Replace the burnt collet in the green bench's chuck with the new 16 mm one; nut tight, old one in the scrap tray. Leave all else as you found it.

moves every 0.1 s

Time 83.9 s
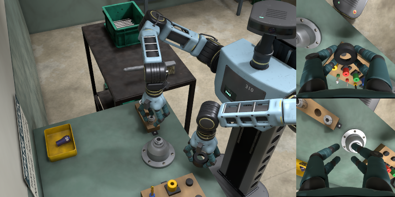C544 R502712442500600499578500438027t519479631i519522631m481522631r481478631e504658519 L540721400500600500585500448037t519526630i519473631m481474631r481526631e608638378

R476497564501511499500e504513557 L444499547500495501500i503538482m502538480r503463482e444501547
R477500564501511500500e506517557 L443500547500495501500i503538482m502538480r503463482e446504553
R477500563501511500500e508520554 L445502546500495501500i503538482m502538480r503463482e449510552
R478500560501511500500e510521550 L448505543501495501500i503538482m502538480r503463482e453516549
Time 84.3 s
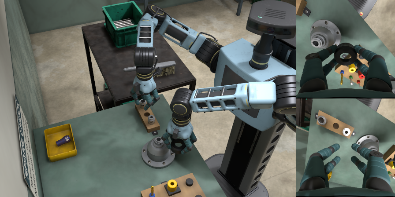C544 R494712462500600499570499429027t519479631i519522631m481522631r481478631e506663538 L522721415501600500588499453037t519526630i519473631m481474631r481526631e591639394

R481500552501509500500 L455508537501495502500i503538482m502538480r503463482e460519543
R486501539501507500500 L465510530i503538482m502538480r503463482e469519534
R492500525 L476511520i503538482m502538480r503463482e478516524
R497500513 L487510511500499501500i503538482m502538480r503463482
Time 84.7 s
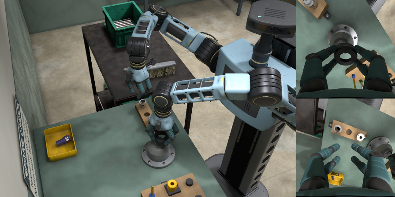C544 R488712477500600499564499423027t519479631i519522631m481522631r481478631e509669550 L509724426500600500590500457037t519526630i519473631m481474631r481526631e580645406

L494510505500499501500t499476492i503538482m502538480r503463482
R501500501501501500500 L499511501i503538482m502538480r503463482
L500511500i502538482m502538480r502463482
L501512500i502538482m502538480r502463482
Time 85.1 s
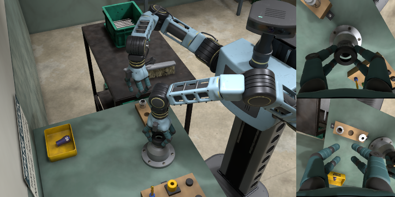C544 R488712478500600500563499422027t519479631i519522631m481522631r481478631e510670550 L507728427500600500591500458037t519526630i519473631m481474631r481526631e578647408

R502499500 L501510500i502538482m502538480r502463482
L502507500i502538482m502538480r502463482
L502504500i502538482m502538480r502463482
Li502538482m502538480r502463482
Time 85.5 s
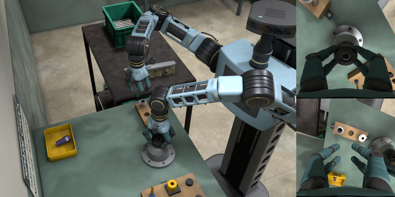C544 R488712478500600500563500422027t519479631i519522631m481522631r481478631e510669550 L507730427500600500591500458037t519526630i519473631m481474631r481526631e577648408

Li502538482m502538480r502463482
Li502538482m502538480r502463482
Li502538482m502538480r502463482
Li502538482m502538480r502463482
Li502538482m502538480r502463482
Li502538482m502538480r502463482
R501499499 Li502538482m502538480r502463482
R502499498 Li502538482m502538480r502463482
Li502538482m502538480r502463482
Li502538482m502538480r502463482
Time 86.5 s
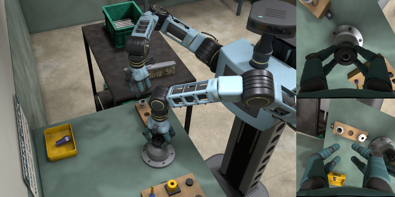C544 R488712478500600500563500422027t519479631i519522631m481522631r481478631e509669550 L507730427500600500591500458037t519526630i519473631m481474631r481526631e577648408

Li502538482m502538480r502463482
Li502538482m502538480r502463482
Li502538482m502538480r502463482
L501501500500503500500i502538482m502538480r502463482
L502501500500517500500i502538482m502538480r502463482e497506490
L501501500500535500500i502538482m502538480r502463482
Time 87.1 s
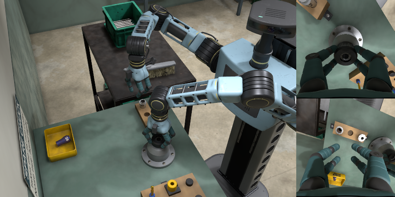C544 R488712478500600500563500422027t519479631i519522631m481522631r481478631e509669550 L507730427500600500587500450037t519526630i519473631m481474631r481526631e577648407

L502501499500553501500i502538482m502538480r502463482
L502501500500565501500i502538482m502538480r502463482e495516474
L502501500500572501500i502538482m502538480r502463482
L502501499500575500500i502538482m502538480r502463482
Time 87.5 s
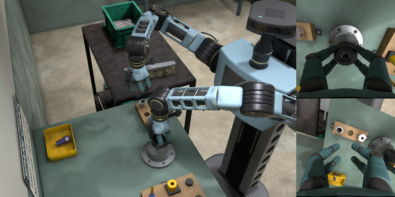C544 R488712478500600500563499422027t519479631i519522631m481522631r481478631e509669550 L507731427499600500535500406037t519526630i519473631m481474631r481526631e576652400

L502501499500576500500i502538482m502538480r502463482
L502501499499576500500i502538482m502538480r502463482
L502501499500576501500i502538482m502538480r502463482
L502501499500576501500i502538482m502538480r502463482
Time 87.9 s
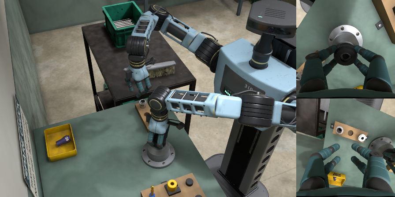C544 R488712478500600500563499422027t519479631i519522631m481522631r481478631e509669550 L507731428499600500454500411037t519526630i519473631m481474631r481526631e574657394

L502501499500576500500i502538482m502538480r502463482
L502501499499577500500i502538482m502538480r502463482
L502501499499577500500i502538482m502538480r502463482
L502501499500576501500i502538482m502538480r502463482
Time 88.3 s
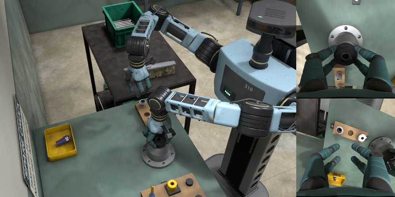C544 R488712478500600500563499422027t519479631i519522631m481522631r481478631e509669550 L507731428500600500406500465037t519526630i519473631m481474631r481526631e573661390

L501501499500576501500i502537482m502538480r502463482
L501501498500576501500i502538482m502538480r502463482
L501501498500576500500i502537482m502538480r502463482
L501501498500576500500i502537482m502538480r502463482e497512495
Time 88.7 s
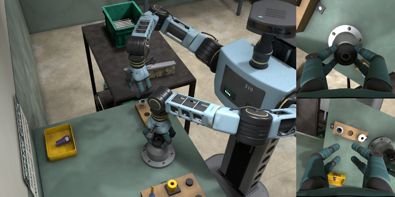C544 R488712478500600500563500422027t519479631i519522631m481522631r481478631e509669550 L507731428500600500416500555037t519526630i519473631m481474631r481526631e573666388

L501501499500576500500i502537482m502538480r502463482
L501501499500576501500i502537482m502538480r502463482
L501501499500576501500i502537482m502538480r502463482
L501501499500576501500i502537482m502538480r502463482
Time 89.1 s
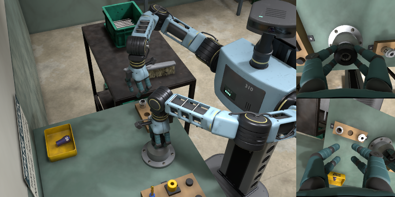C544 R488712478500600500563500422027t519479631i519522631m481522631r481478631e509669550 L508731428500600500484500599037t519526630i519474631m481474631r481526631e572669386

L501501499499576500500i502537482m502538480r502463482
L501501499500576500500i502537482m502538480r502463482
L501501499500576500500i502537482m502538480r502463482e498508499
L501501499500576500500i502537482m502538480r502463482
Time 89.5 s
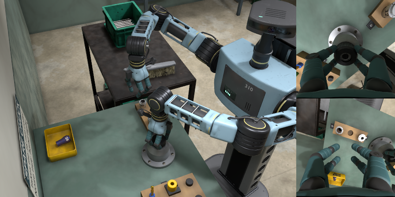C544 R488712478500600500563500422027t519479631i519522631m481522631r481478631e509669550 L507731427500600500562500578037t519526630i519474631m481474631r481526631e572672385

L501501499500576501500i502537482m502538480r502463482
L501501499500576501500i502537482m502538480r502463482
L501501499500576501500i502537482m502538480r502463482
L501501499499574500500i502537482m502538480r502463482
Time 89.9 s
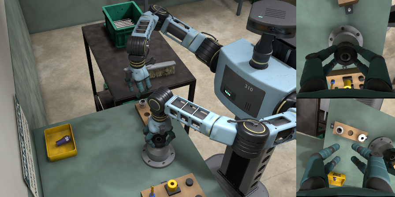C544 R488712478500600500563500422027t519479631i519522631m481522631r481478631e509669550 L507731427499600501600501506037t519526630i519474631m481474631r481526631e571675384

L501501499499567500500i502537482m502538480r502463482
L501501499499556500500i502537482m502538480r502463482
L501501499500537500500i502537482m502538480r502463482
Li502537482m502538480r502463482
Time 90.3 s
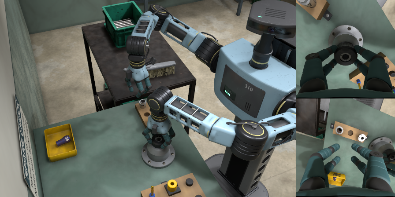C544 R488712478500600500563500422027t519479631i519522631m481522631r481478631e509669550 L507731427500600500587500451037t519526630i519473631m481474631r481526631e571677384

L502501499500508500500i502537482m502538480r502463482
Li502537482m502538480r502463482
Li502537482m502538480r502463482
Li502537482m502538480r502463482
Lt499487497i501520494m501521493r501480494
L502500499t500501500i500501500m500501500r500501500
L502499499500499500500t500502500i500498500m500498500r500502500
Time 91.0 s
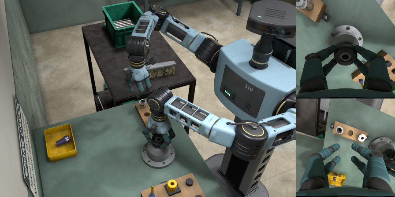C544 R488712478500600500563500422027t519479631i519522631m481522631r481478631e509669550 L507731427500600500585500447039t519527631i519472631m481473631r481527631e571677384

L501499499500498500500t500504500i500496500m500496500r500504500
L501499499500488500500t500508500i500493500m500492500r500508500
L501499500500472500500t500509500i500492500m500491500r500509500
L502499500500454500500t500506500m500494500r500507500e501493502
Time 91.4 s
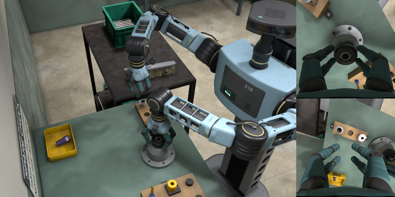C544 R488712478500600500563500422027t519479631i519522631m481522631r481478631e509669550 L507731427500600500593500462055t519536631i519465631m481465631r481535631e571677384

L502499500500439500500t500502500i500498500r500503500
L502499500500431501500
L502499500500427501500
L502500500501425500500
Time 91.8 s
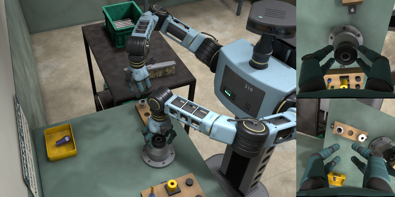C544 R488712478500600500563500422027t519479631i519522631m481522631r481478631e509669550 L507731427500600500594500535057t519537631i519464631m481464631r481536631e571674385

L501500500501424500500
L501500500501424500500
L501499500500425500500e501490504
L502499499500425500500
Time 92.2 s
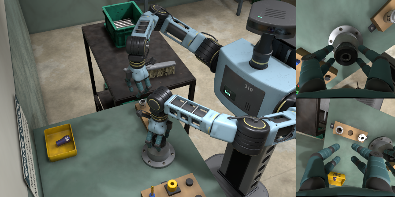C544 R488712478500600500563500422027t519479631i519522631m481522631r481478631e509669550 L507731427500600500537500593057t519537631i519464631m481464631r481536631e572672385

L502499499500425500500
L502499499500424500500
L502499500500424500500
L501499500500424500500
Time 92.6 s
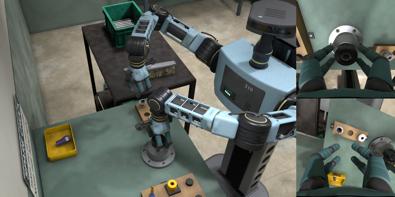C544 R488712478500600500563500422027t519479631i519522631m481522631r481478631e509669550 L507731427500600500456500590057t519537631i519464631m481464631r481536631e572669386

L501500500500425500500e502488507
L501500500500425500500
L502499500500425500500
L502499500500424500500
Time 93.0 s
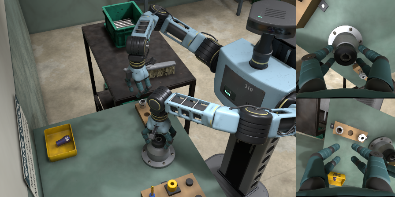C544 R488712478500600500563500422027t519479631i519522631m481522631r481478631e509669550 L507731427500600500404500528057t519537631i519464631m481464631r481536631e573665388

L502499499500424500500
L501499500500424500500
L501500500501425500500
L501499500500425500500e502487511
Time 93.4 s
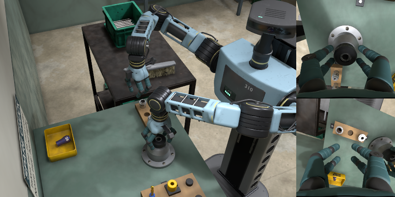C544 R488712478500600500563500422027t519479631i519522631m481522631r481478631e509669550 L507731427500600500415500447057t519537631i519464631m481464631r481536631e573662390

L502499500500425500500
L502499499500425500500
L502499500500425500500
L501500499501425500500
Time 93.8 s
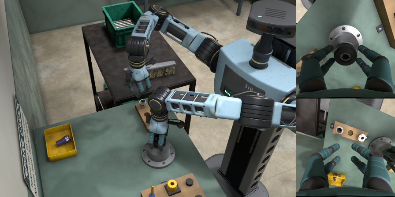C544 R488712478500600500563500422027t519479631i519522631m481522631r481478631e509669550 L507731427500600500482500402057t519537631i519464631m481464631r481536631e574657394

L501499499501424500500
L501499500501424500500
L502499500500424500500e502487519
L502499500500429500500t500495500i500505500m500505500r500495500
